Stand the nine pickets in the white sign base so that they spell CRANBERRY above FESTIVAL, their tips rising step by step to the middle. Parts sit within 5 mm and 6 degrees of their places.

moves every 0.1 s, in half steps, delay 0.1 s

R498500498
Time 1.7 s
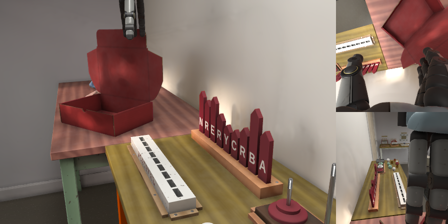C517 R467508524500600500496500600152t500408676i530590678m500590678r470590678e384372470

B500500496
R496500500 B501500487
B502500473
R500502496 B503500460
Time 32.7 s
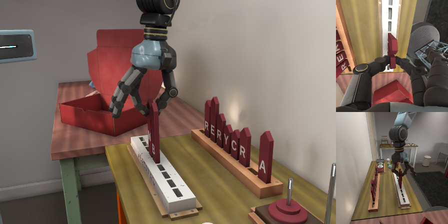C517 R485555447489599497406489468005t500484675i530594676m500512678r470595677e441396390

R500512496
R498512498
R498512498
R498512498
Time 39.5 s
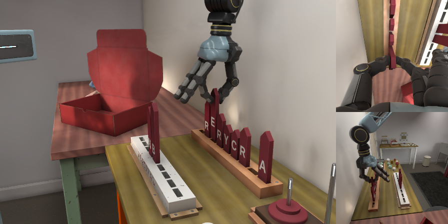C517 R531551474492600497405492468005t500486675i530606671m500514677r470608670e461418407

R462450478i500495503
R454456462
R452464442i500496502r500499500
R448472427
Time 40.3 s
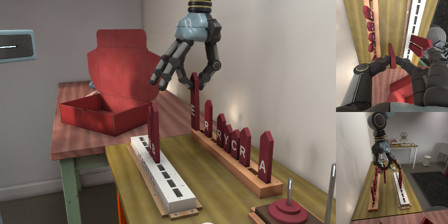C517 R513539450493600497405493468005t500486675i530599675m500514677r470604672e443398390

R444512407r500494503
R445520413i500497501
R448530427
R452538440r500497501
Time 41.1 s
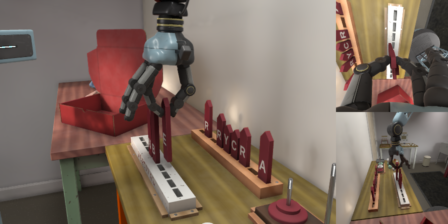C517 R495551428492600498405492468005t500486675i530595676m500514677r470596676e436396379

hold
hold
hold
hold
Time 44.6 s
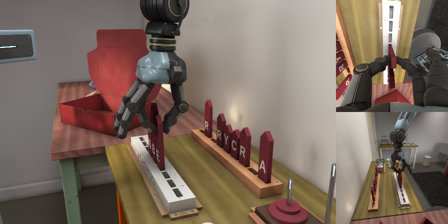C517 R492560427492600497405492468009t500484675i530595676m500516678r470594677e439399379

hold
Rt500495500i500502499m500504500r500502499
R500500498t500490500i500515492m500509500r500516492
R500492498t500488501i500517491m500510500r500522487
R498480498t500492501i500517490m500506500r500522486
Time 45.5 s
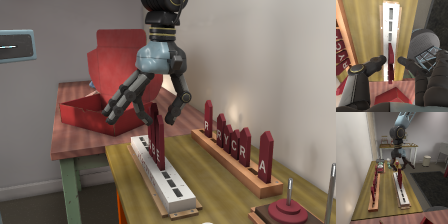C517 R492551427493600497405492468030t500472676i530621660m500526678r470622659e434394378

R562460480
R582470478
R598482476i500501499
R608492477
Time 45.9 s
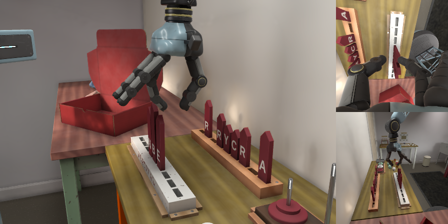C517 R506543423492600497406492468030t500472676i530624658m500526678r470625657e436398375

R612502477
R614510477
R612518475
R608526475
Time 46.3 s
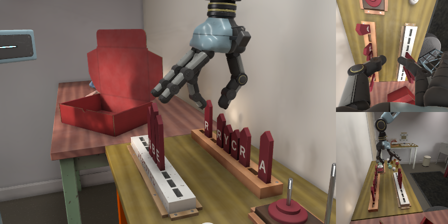C517 R529543419491600498406491468030t500472676i530625657m500526678r470625657e447411375

R598536476e571598525
R586544477e563610512
R564554478e555612503
R542560478e544602502
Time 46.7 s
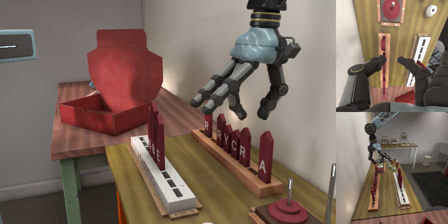C517 R548551414491600498406491468030t500472676i530625657m500526678r470625657e456430374

R521560484e535578509
R505556493
R498546500
R496534504
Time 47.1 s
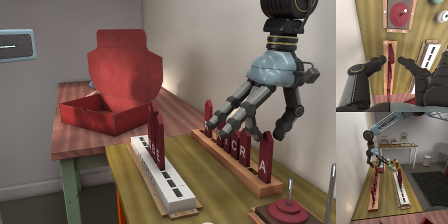C517 R553562411492600498406491468030t500472676i530625657m500526678r470625657e460441372

R496516504
R497506506
hold
hold
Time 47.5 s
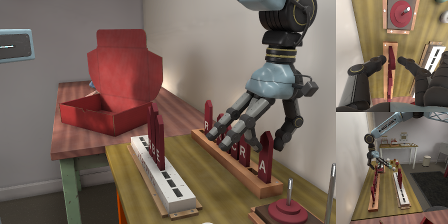C517 R553566411492600498405492468030t500472676i530625657m500526678r470625657e461441374

hold
R497498506
R497496508
R497496510
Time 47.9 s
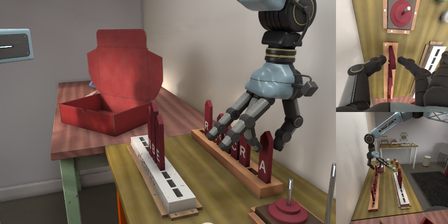C517 R553566412492600498405492468030t500472676i530625657m500526678r470625657e461441375

R497498506
hold
hold
hold
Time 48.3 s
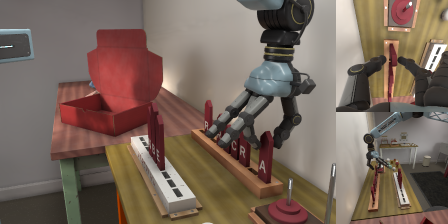C517 R553565414492600497405492468030t500472676i530625657m500526678r470625657e461441375

hold
hold
hold
R495502494
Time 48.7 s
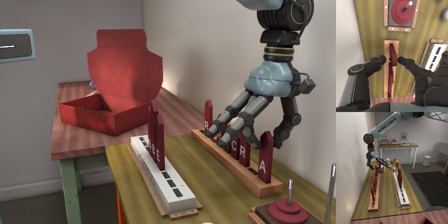C517 R553565414492600497405492468030t500472676i530625657m500526678r470625657e461441374

R493504495
hold
hold
hold
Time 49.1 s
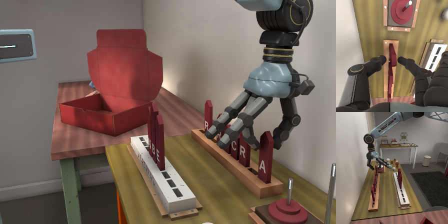C517 R552566414492600497405492468030t500472676i530625657m500526678r470625657e460441373

hold
hold
R498500498
R497500494
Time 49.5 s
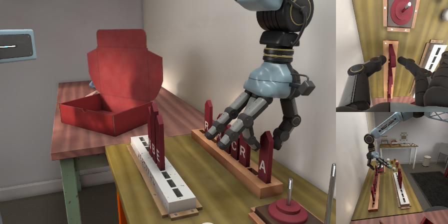C517 R552566413492600498405492468030t500472676i530625657m500526678r470625657e460441373

hold
hold
R496500502
hold
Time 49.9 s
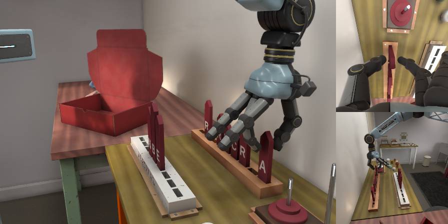C517 R552566412492600498405492468030t500472676i530625657m500526678r470625657e460441373

hold
Rt500501500m500499500
Rt500505500m500496500
hold
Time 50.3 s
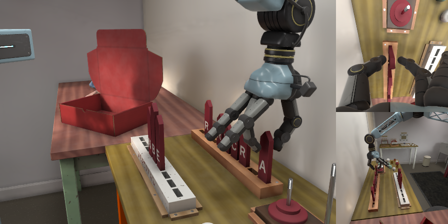C517 R552566412492600498405492468029t500473676i530625657m500525678r470625657e461441374

Rt500505500m500496500
Rt500505500m500496500
Rt500505500m500496500
Rt500505500m500496500
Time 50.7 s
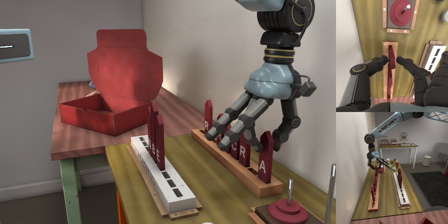C517 R552566412492600498405492468019t500478676i530625657m500521678r470625657e461441375

Rt500505500m500496500
Rt500505500m500496500
Rt500505500m500496500
Rt500499500m500501500
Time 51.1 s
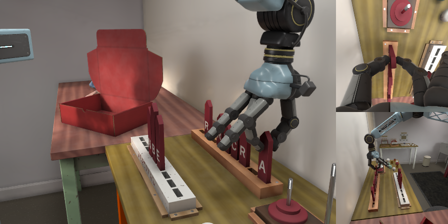C517 R552566412492600497405492468010t500483676i530625657m500517678r470625657e461441375

Rt500509496i500497503m500485494r500498501
Rt500519490i500493506m500469484r500495504
Rt500527485m500459476r500492507
R498498496i500492506m500461477r500492506
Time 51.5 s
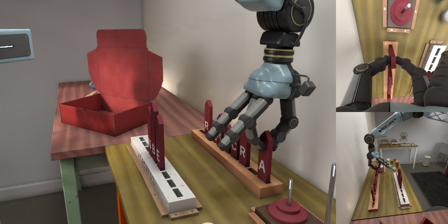C517 R552566412492600497405492468006t500485675i530621660m500514677r470621660e461441374

R498488496t500526486i500492506r500492506
R498474496i500492506r500492506
R496456496i500492505r500492505
R494444499i500492505r500492505
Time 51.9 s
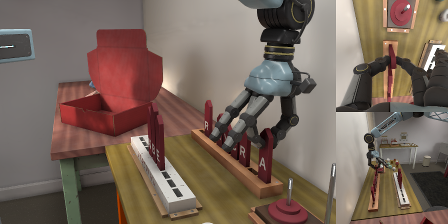C517 R552563412492600497405492468005t500486674i530612667m500514677r470612667e460438374

R481440510i500492505r500492505
R464440524i500492505r500492505
R440446542i500492504r500492504
R425452556r500496502e483452512
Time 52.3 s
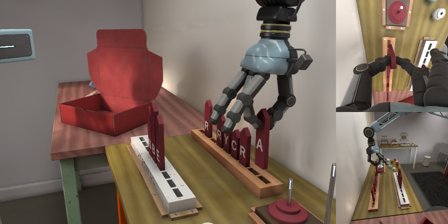C517 R548551416493600497405492468005t500486674i530602673m500514677r470602673e455427373

R414462567r500498501
R411468571i500496502r500497501
R407476574
R405482576
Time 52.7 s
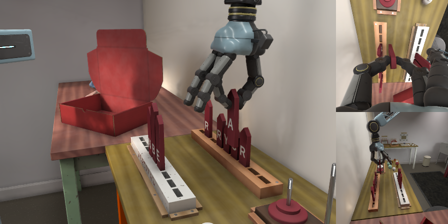C517 R531543429493600497405493469005t500486674i530597675m500514677r470597675e448414375

R403490576r500498501
R405496574
R402506570
R402516566e507490533
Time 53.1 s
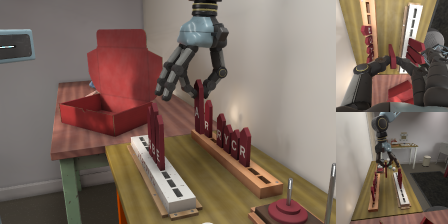C517 R512542444493600497405492468005t500486674i530595677m500514677r470595676e444404381

R405526558
R408534547
R418542528
R431550517
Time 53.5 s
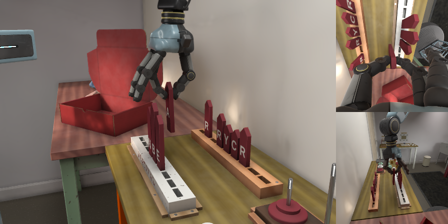C517 R494547457493600497405492468005t500486674i530595677m500514677r470595677e444401386

R450552507
R467546495
R483528490
hold
